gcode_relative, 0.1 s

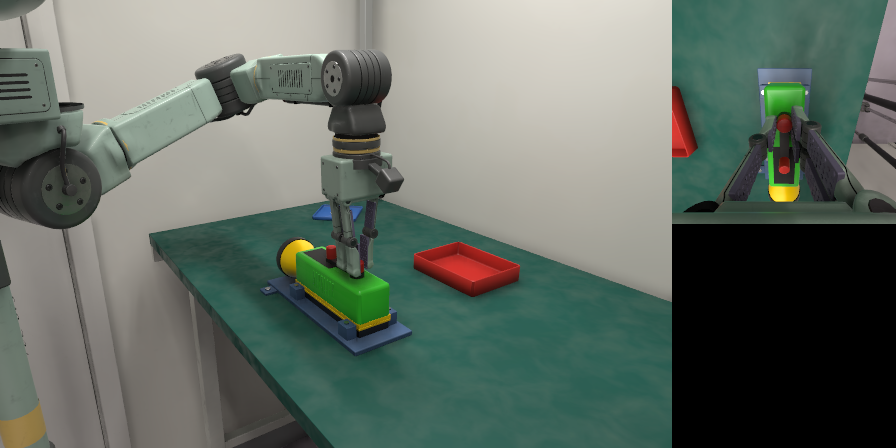R 493 -338 109, 0 0 -100, -95 30 -1, 18. Base. Camera -29 -739 376, 73 61 -31, 64 -77 -2

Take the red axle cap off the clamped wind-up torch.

G91 G1 X0.0 Y0.0 Z3.0 A0.0 B0.0 C0.0 S9.9
